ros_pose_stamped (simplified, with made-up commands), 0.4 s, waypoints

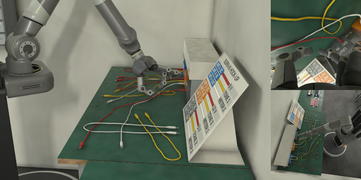R 603 -221 46, 39 -35 -85, 91 5 40, 16, tips 0 -21 158, 30 124 158, 0 18 160, -30 125 157. Base. Camera -120 -1391 560, 43 83 -35, 89 -46 0
pose: {position: {x: 0.6029, y: -0.2212, z: 0.0464}, orientation: {x: 0.690, y: 0.669, z: 0.020, w: 0.274}}
gripper: {position: 0.0155}
thumb: {thumb_x: 0.0000, thumb_y: -0.0208, thumb_z: 0.1579}
index: {index_x: 0.0303, index_y: 0.1237, index_z: 0.1579}
middle: {middle_x: 0.0000, middle_y: 0.0181, middle_z: 0.1599}
ring: {ring_x: -0.0303, ring_y: 0.1249, ring_z: 0.1567}
base: {forward: 0.0000, left: 0.0000, turn_left: 0.000}

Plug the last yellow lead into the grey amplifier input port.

pose: {position: {x: 0.5758, y: -0.2345, z: 0.0444}, orientation: {x: 0.827, y: 0.497, z: -0.063, w: 0.256}}
thumb: {thumb_x: 0.0000, thumb_y: -0.0206, thumb_z: 0.1580}
index: {index_x: 0.0303, index_y: 0.1251, index_z: 0.1569}
middle: {middle_x: 0.0000, middle_y: 0.0179, middle_z: 0.1598}
ring: {ring_x: -0.0303, ring_y: 0.1255, ring_z: 0.1572}
base: {forward: 0.0001, left: 0.0000, turn_left: 0.000}
